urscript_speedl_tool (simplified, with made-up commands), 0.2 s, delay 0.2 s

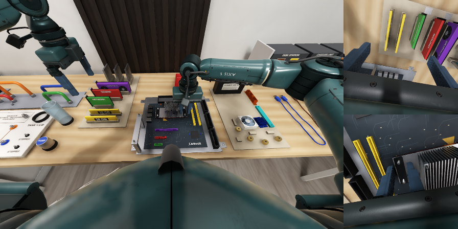R 59 389 348, 0 100 0, -100 0 -4, 24. L -318 236 353, 0 100 0, -3 0 100, 110. Base. Head 0 50. Camera 427, 0 77 64, 100 0 0

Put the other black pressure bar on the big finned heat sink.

right: speedl(in_tool([0.000, -0.005, -0.045, 0.00, 0.00, 0.00]), a=5)
right: rq_move(207)
left: speedl(in_tool([0.000, 0.000, 0.000, 0.00, 0.00, 0.00]), a=5)
left: rq_move(0)
set_base([0.000, 0.000, 0.00])
set_head([0.00, 0.00])
